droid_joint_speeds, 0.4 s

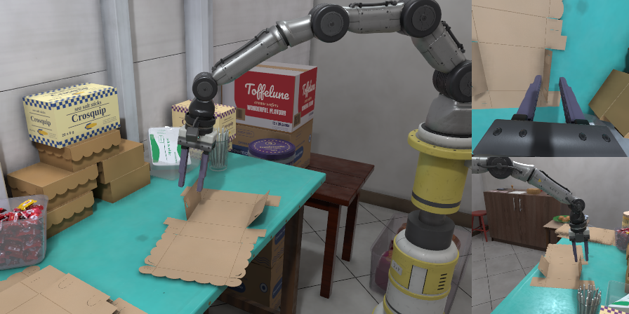R joints 12 44 41 38 0 48 105, 599 -124 70, 16 -4 -99, 88 -45 16, 34. Camera 732 790 510, -24 -90 -37, -97 25 1

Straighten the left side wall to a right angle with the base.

[-0.07, -1.06, 0.75, 0.81, 0.02, -0.93, 0.05, 0.46]
